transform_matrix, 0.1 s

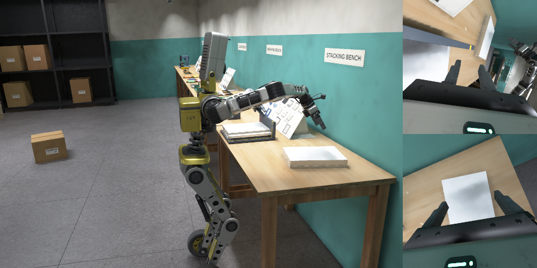R 623 -158 214, 49 -15 -86, -16 -98 8, 107. L 462 335 174, 28 -80 -53, -2 -55 83, 41. Base. Camera -162 -1706 700, 9 95 -30, 99 -10 -4
right matrix: 0.860 -0.160 0.485 0.623 -0.097 -0.984 -0.152 -0.158 0.502 0.084 -0.861 0.214; gripper: 0.107
left matrix: 0.960 -0.022 0.279 0.462 0.221 -0.554 -0.802 0.335 0.172 0.832 -0.527 0.174; gripper: 0.041
base: 0.000 0.000 0.000

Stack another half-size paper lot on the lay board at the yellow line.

right matrix: 0.860 -0.159 0.485 0.627 -0.096 -0.984 -0.151 -0.151 0.501 0.083 -0.861 0.203
left matrix: 0.963 -0.034 0.267 0.485 0.206 -0.547 -0.812 0.286 0.174 0.837 -0.519 0.182
